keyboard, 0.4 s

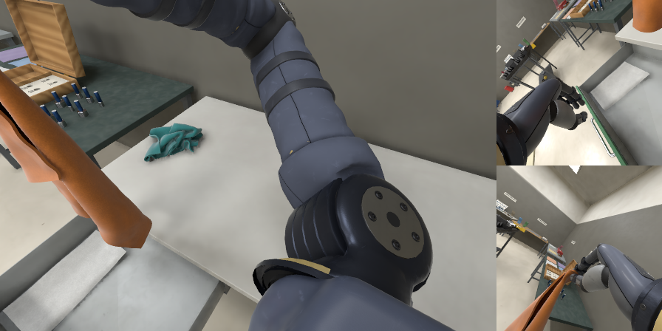R -319 34 305, -62 66 43, -53 -75 38, 0, tips 20 37 124, 22 51 126, 7 47 124, -13 47 122, -28 49 109. L -473 459 70, -7 100 6, 77 9 -63, 13, tips 15 -33 124, 21 -60 125, 4 -61 125, -12 -61 122, -28 -63 109. Base. Head -58 44. Camera 1421, 0 70 72, 100 0 0

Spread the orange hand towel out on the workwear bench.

R> a15 s18 q2
